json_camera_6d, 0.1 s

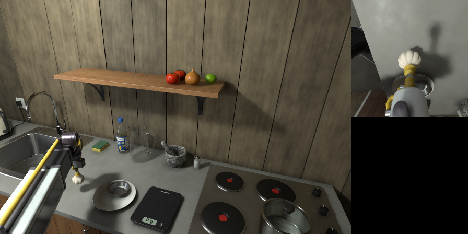R -470 279 1031, -1 92 40, 9 -39 91, 0. Camera 761, 2 -92 -40
{"arm": {"position": [-0.470, 0.279, 1.031], "rotation": [-0.996, -0.050, 0.078, 0.092, -0.394, 0.914], "gripper": 0.000}}

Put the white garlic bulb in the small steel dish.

{"arm": {"position": [-0.426, 0.281, 1.028], "rotation": [-0.996, -0.051, 0.077, 0.091, -0.394, 0.914], "gripper": 0.000}}
